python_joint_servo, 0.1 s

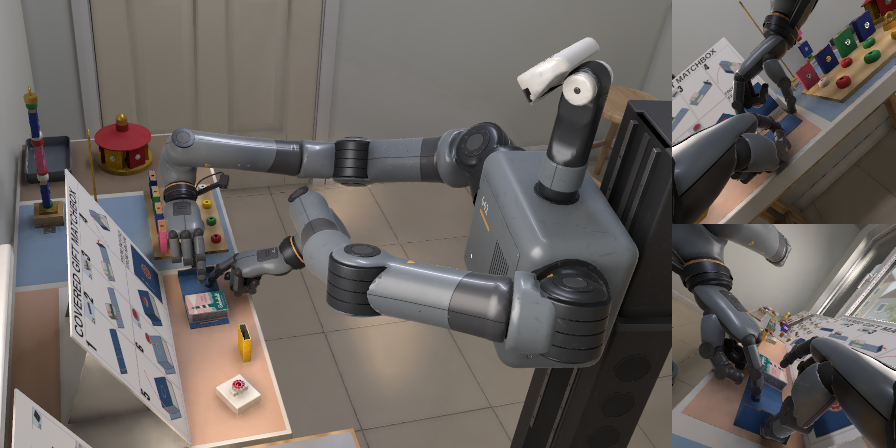R joints 47 44 -22 57 115 -95 -80, 607 -232 793, -9 43 -90, -5 90 43, 53, tips 16 -2 123, 28 91 125, 6 44 75, -13 40 67. L joints 91 -2 -90 68 -143 79 -76, 521 -223 741, 29 1 -96, -96 -3 -29, 0, tips 35 -77 94, 30 -110 120, 6 -40 64, -13 -38 59. Torso joints 514. Base. Camera 530 977 1781, -12 -80 -58, -99 9 8
right.servo_j([0.823, 0.771, -0.380, 1.003, 2.007, -1.665, -1.396])
right.gripper.move(0.053)
right.move_thumb(0.016, -0.002, 0.123)
right.move_index(0.028, 0.091, 0.125)
right.move_middle(0.006, 0.044, 0.075)
right.move_ring(-0.013, 0.040, 0.067)
left.servo_j([1.591, -0.028, -1.579, 1.194, -2.497, 1.375, -1.327])
left.gripper.move(0.000)
left.move_thumb(0.035, -0.077, 0.094)
left.move_index(0.030, -0.110, 0.120)
left.move_middle(0.006, -0.040, 0.064)
left.move_ring(-0.013, -0.038, 0.059)
torso.move(0.514)
base.move(0.000, 0.000, 0.000)

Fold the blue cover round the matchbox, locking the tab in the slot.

right.servo_j([0.812, 0.763, -0.381, 1.027, 2.006, -1.647, -1.382])
right.gripper.move(0.049)
right.move_thumb(0.017, 0.003, 0.124)
right.move_middle(0.006, 0.044, 0.076)
right.move_ring(-0.013, 0.041, 0.066)
left.servo_j([1.581, -0.031, -1.576, 1.179, -2.480, 1.361, -1.350])
left.move_index(0.029, -0.096, 0.124)
